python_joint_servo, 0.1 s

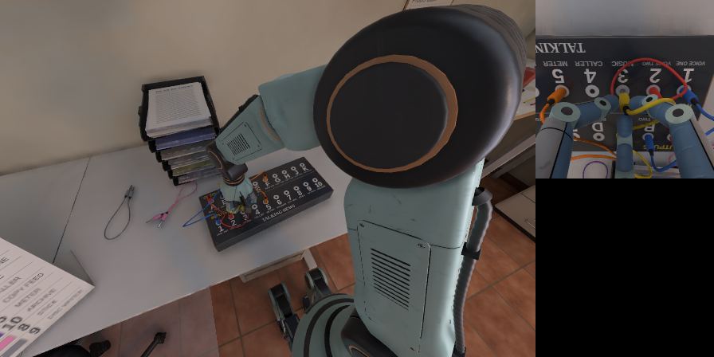R joints -24 12 113 -7 44 -39, 376 166 852, 0 -1 -100, 39 92 -1, 14, tips 0 -16 147, 11 8 146, -14 8 147. Torso joints 150. Base. Camera 54 184 1394, 58 -21 -79, -34 -94 0
arm.servo_j([-0.412, 0.213, 1.980, -0.122, 0.772, -0.672])
arm.gripper.move(0.014)
arm.move_thumb(0.000, -0.016, 0.147)
arm.move_index(0.011, 0.008, 0.146)
arm.move_middle(-0.014, 0.008, 0.147)
torso.move(0.150)
base.move(0.000, 0.000, 0.000)

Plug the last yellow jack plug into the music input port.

arm.servo_j([-0.417, 0.210, 1.982, -0.123, 0.774, -0.667])
arm.gripper.move(0.006)
arm.move_thumb(0.000, -0.011, 0.147)
arm.move_index(0.008, 0.005, 0.146)
arm.move_middle(-0.009, 0.005, 0.147)
